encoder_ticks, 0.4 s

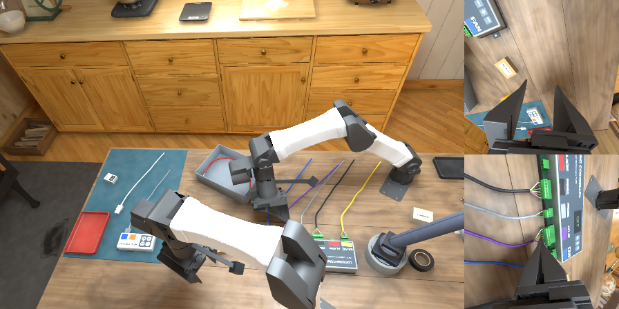R joints 49 51 56 77 56 7, 264 82 51, -44 33 -83, -52 66 54, 0. L joints -12 8 89 82 88 -8, 322 358 149, 2 -3 -100, -7 100 -3, 53. Camera 65 488 880, 45 -47 -76, -78 -63 -8
2602,2624,2681,2920,2691,2128,0,1908,2143,3061,2979,3049,1956,53

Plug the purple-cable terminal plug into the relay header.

2633,2627,2668,2911,2744,2128,0,1908,2143,3061,2979,3049,1956,53
